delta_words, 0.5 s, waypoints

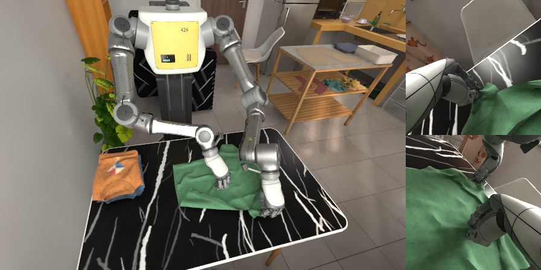R 104 714 481, 0 100 0, 57 -1 -82, 12, tips 17 38 134, 25 66 135, 6 66 135, -11 62 131. L 262 698 343, 0 100 0, -23 0 97, 0, tips 18 -49 133, 27 -58 137, 5 -46 130, -11 -51 131. Base. Camera 1461, 3 67 74, 100 -4 0

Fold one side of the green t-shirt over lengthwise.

R left 1 down 1 tipaway 0 open 2t500500500i499501500m500501499r500501500 L right 17 up 6 near 10 tipaway 0t506460475i491528486m501503498r500499500 B500500500
